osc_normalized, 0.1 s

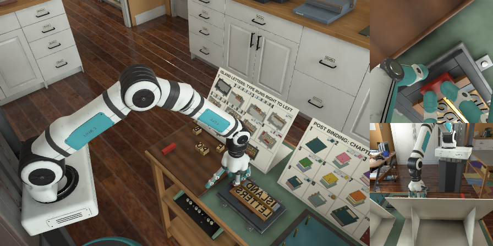R 672 -18 47, 1 -1 -100, 37 -93 1, 24, tips 0 -20 146, 111 -36 131, 12 15 146, -13 15 146, -111 -36 131. Base. Camera 288 -684 1057, 21 70 -68, 94 -33 -5

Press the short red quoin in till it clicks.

[0.001, -0.001, -0.022, 0.000, 0.000, 0.000, 0.68, 0.000, 0.000, 0.000, 0.000, 0.000, 0.000, 0.000, 0.000, 0.000, 0.000, 0.000, 0.000, 0.006, 0.004, 0.000, 0.000, 0.000, 0.000]
